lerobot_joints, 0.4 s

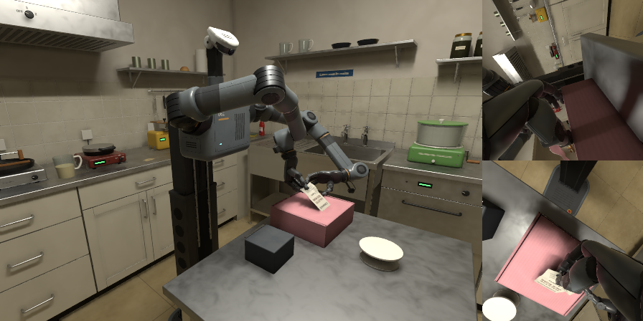R joints 112 8 -102 95 -98 66 125, 388 122 143, 86 -15 -48, -46 14 -87, 0, tips 16 41 123, 24 53 124, 6 54 124, -13 49 121. L joints 52 65 -95 66 -26 106 -35, 396 236 94, -14 -92 -36, 99 -10 -14, 57, tips 14 -12 123, 27 -84 125, 6 -85 124, -16 -85 121. Torso joints 770. Base. Camera 727 -779 512, -56 78 -26, 81 58 -1
{"right_j1.pos": 111.8, "right_j2.pos": 7.6, "right_j3.pos": -101.8, "right_j4.pos": 95.0, "right_j5.pos": -98.1, "right_j6.pos": 65.9, "right_j7.pos": 125.2, "right_grip.pos": 0, "right_thumb_x.pos": 16.4, "right_thumb_y.pos": 40.7, "right_thumb_z.pos": 123.3, "right_index_x.pos": 24.0, "right_index_y.pos": 52.6, "right_index_z.pos": 124.1, "right_middle_x.pos": 5.6, "right_middle_y.pos": 53.8, "right_middle_z.pos": 124.2, "right_ring_x.pos": -12.7, "right_ring_y.pos": 48.7, "right_ring_z.pos": 121.0, "left_j1.pos": 51.9, "left_j2.pos": 65.0, "left_j3.pos": -95.2, "left_j4.pos": 66.1, "left_j5.pos": -26.1, "left_j6.pos": 106.0, "left_j7.pos": -35.3, "left_grip.pos": 59, "left_thumb_x.pos": 14.5, "left_thumb_y.pos": -11.6, "left_thumb_z.pos": 123.0, "left_index_x.pos": 27.0, "left_index_y.pos": -84.4, "left_index_z.pos": 124.9, "left_middle_x.pos": 5.6, "left_middle_y.pos": -84.9, "left_middle_z.pos": 124.3, "left_ring_x.pos": -16.0, "left_ring_y.pos": -85.1, "left_ring_z.pos": 120.9, "t1.pos": 770.0, "forward.pos": 0.0, "left.pos": 0.0, "turn_left.pos": 0.0}

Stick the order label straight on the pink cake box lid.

{"right_j1.pos": 106.0, "right_j2.pos": 9.6, "right_j3.pos": -101.8, "right_j4.pos": 92.3, "right_j5.pos": -93.9, "right_j6.pos": 62.8, "right_j7.pos": 117.9, "right_grip.pos": 0, "right_thumb_x.pos": 18.2, "right_thumb_y.pos": 51.0, "right_thumb_z.pos": 119.1, "right_index_x.pos": 23.0, "right_index_y.pos": 46.6, "right_index_z.pos": 121.7, "right_middle_x.pos": 5.6, "right_middle_y.pos": 49.0, "right_middle_z.pos": 121.8, "right_ring_x.pos": -12.9, "right_ring_y.pos": 48.5, "right_ring_z.pos": 121.0, "left_j1.pos": 51.8, "left_j2.pos": 64.7, "left_j3.pos": -95.3, "left_j4.pos": 65.6, "left_j5.pos": -26.2, "left_j6.pos": 105.9, "left_j7.pos": -35.3, "left_grip.pos": 62, "left_thumb_x.pos": 16.8, "left_thumb_y.pos": -9.7, "left_thumb_z.pos": 123.4, "left_index_x.pos": 26.8, "left_index_y.pos": -83.9, "left_index_z.pos": 124.9, "left_middle_x.pos": 5.6, "left_middle_y.pos": -84.4, "left_middle_z.pos": 124.3, "left_ring_x.pos": -15.6, "left_ring_y.pos": -85.3, "left_ring_z.pos": 120.9, "t1.pos": 769.7, "forward.pos": 0.1, "left.pos": 0.0, "turn_left.pos": 0.0}
